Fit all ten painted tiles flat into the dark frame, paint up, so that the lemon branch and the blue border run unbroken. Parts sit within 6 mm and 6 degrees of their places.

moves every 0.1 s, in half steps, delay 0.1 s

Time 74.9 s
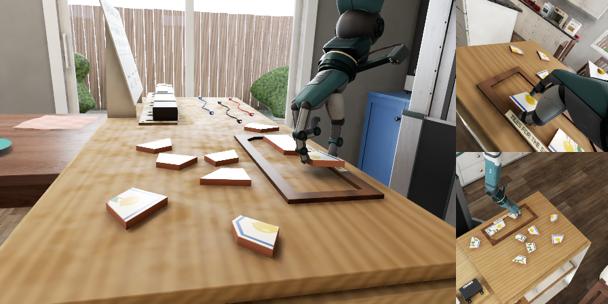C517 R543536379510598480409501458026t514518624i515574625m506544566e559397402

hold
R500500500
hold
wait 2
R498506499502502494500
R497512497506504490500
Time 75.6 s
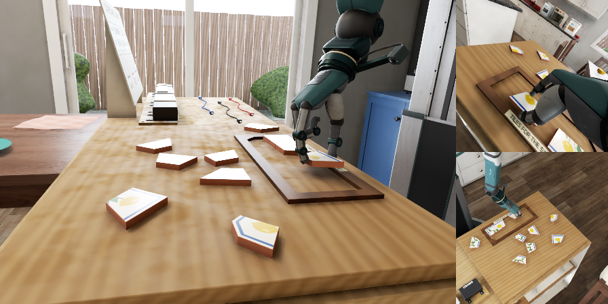C517 R543537379511598481409502458026t515518625i515575626m506544566e559397402

R495516496507504488500
R495514496507504488500
R496508499
hold
hold
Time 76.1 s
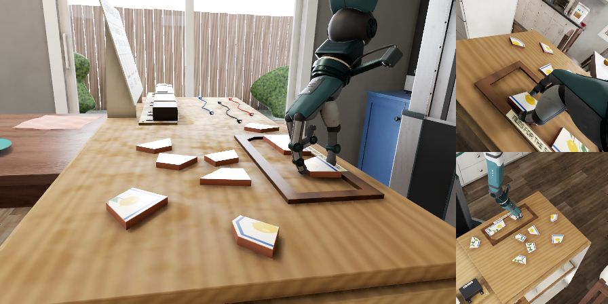C517 R543539379518597485409511461026t515518625i515575626m506544566e559398402

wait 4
Rt501503500i501497500
Rt501500500i500499500
R500498500t500498500i500502500
Rt500496500i500504500
Rt500494500i500507500m500500502
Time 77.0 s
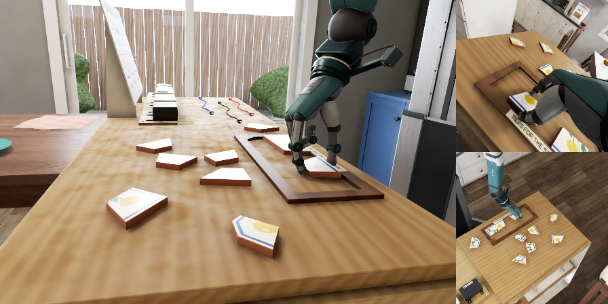C517 R543539379518597485409511461028t515517625i515576626m506544566e559398402

Rt500495500i500505500m500499505
Rt500498500i500502500m500500506
Rm500500505
R502500505m500500503
R504500512m500500502
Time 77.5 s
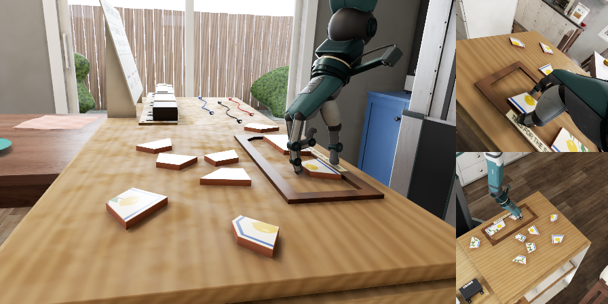C517 R543539379518597485409511461035t515512625i515581626m506544572e559398402

R507500514500502500500
R511500511501500498500m500500501
R513500505
R514500503500498500500
R510500502
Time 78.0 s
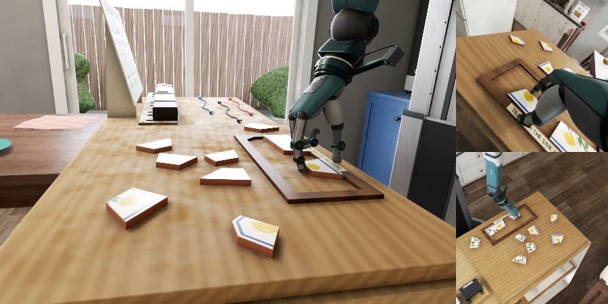C517 R545539381519597485409512461035t515512625i515581626m506544574e559397402

R506500502
R504500501
Ri501496499
Ri501495499
R500498500t500494500i501501500
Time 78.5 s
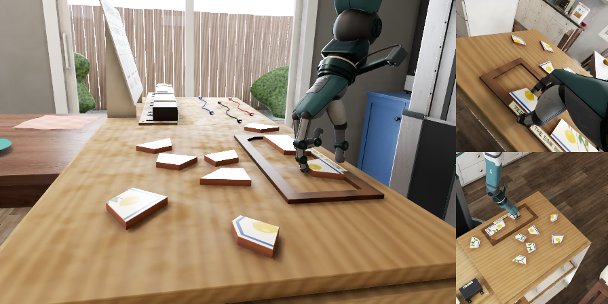C517 R546539382518597485409511461036t515512625i515584625m506544574e559397402

R496496499i501502500
R492488499498504499500i500503500
R483476500496510499500
R473470502488522497500
R462470504478538496500
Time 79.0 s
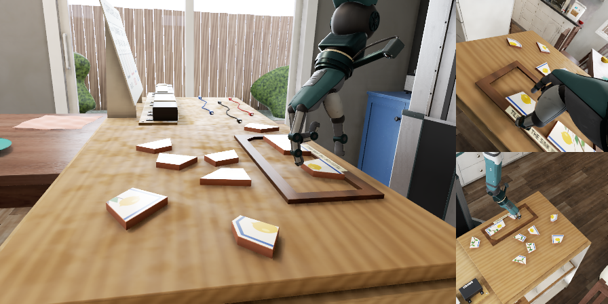C517 R543535381518596480406511468043t515507625i515587625m506544574e558394404

R450478506471550493500
R441488507465556490500
R439500508463558490500
R438508510461556491500
R447510509466546493500
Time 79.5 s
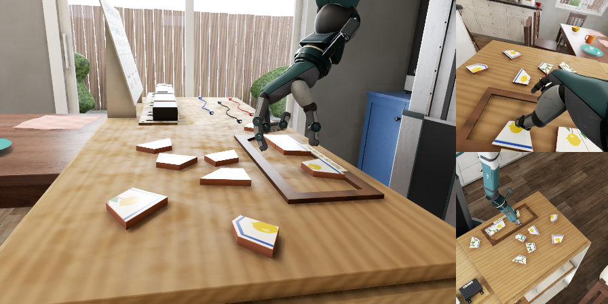C517 R527532381507582444402517514043t515507625i515587625m506544574e553397410

R463510507476530495500
R479506504487516499500
R490502504496506500500
hold
hold
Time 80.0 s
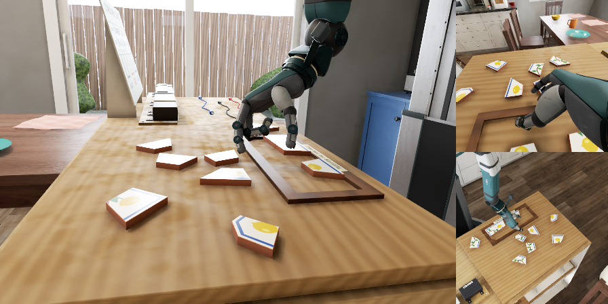C517 R522533381499575434406522526043t515507625i515587625m506544574e551401411

R502500501500500500500
hold
hold
hold
R500508500
R499514502
